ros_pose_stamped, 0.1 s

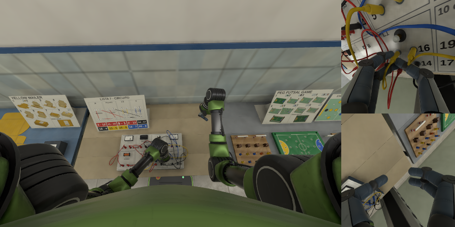R 444 -261 257, -31 -40 -86, -41 -76 50, 39, tips 0 -29 130, 12 28 131, -12 28 131. L 240 94 66, -4 41 -91, -41 -84 -36, 0, tips 0 1 140, 12 -17 149, -12 0 143. Base. Head 0 62. Camera 95 0 1024, 47 0 -88, 0 -100 0
right_pose: {position: {x: 0.4441, y: -0.2608, z: 0.2567}, orientation: {x: 0.933, y: -0.247, z: -0.101, w: 0.241}}
right_gripper: {position: 0.0395}
right_thumb: {thumb_x: 0.0000, thumb_y: -0.0289, thumb_z: 0.1296}
right_index: {index_x: 0.0115, index_y: 0.0276, index_z: 0.1306}
right_middle: {middle_x: -0.0115, middle_y: 0.0276, middle_z: 0.1309}
left_pose: {position: {x: 0.2403, y: 0.0945, z: 0.0655}, orientation: {x: -0.957, y: 0.201, z: 0.061, w: 0.202}}
left_gripper: {position: 0.0000}
left_thumb: {thumb_x: 0.0000, thumb_y: 0.0011, thumb_z: 0.1401}
left_index: {index_x: 0.0115, index_y: -0.0172, index_z: 0.1486}
left_middle: {middle_x: -0.0115, middle_y: -0.0004, middle_z: 0.1429}
base: {forward: 0.0000, left: 0.0000, turn_left: 0.000}
head: {pan: 0.000, tilt: 1.082}

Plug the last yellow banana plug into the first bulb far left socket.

right_pose: {position: {x: 0.4445, y: -0.2607, z: 0.2569}, orientation: {x: 0.933, y: -0.247, z: -0.101, w: 0.242}}
right_gripper: {position: 0.0394}
right_thumb: {thumb_x: 0.0000, thumb_y: -0.0290, thumb_z: 0.1295}
right_index: {index_x: 0.0115, index_y: 0.0276, index_z: 0.1305}
right_middle: {middle_x: -0.0115, middle_y: 0.0278, middle_z: 0.1308}
left_pose: {position: {x: 0.2398, y: 0.0954, z: 0.0644}, orientation: {x: -0.957, y: 0.201, z: 0.065, w: 0.201}}
left_gripper: {position: 0.0106}
left_thumb: {thumb_x: 0.0000, thumb_y: 0.0161, thumb_z: 0.1451}
left_index: {index_x: 0.0115, index_y: -0.0152, index_z: 0.1466}
left_middle: {middle_x: -0.0115, middle_y: -0.0154, middle_z: 0.1469}
base: {forward: 0.0000, left: -0.0002, turn_left: 0.000}
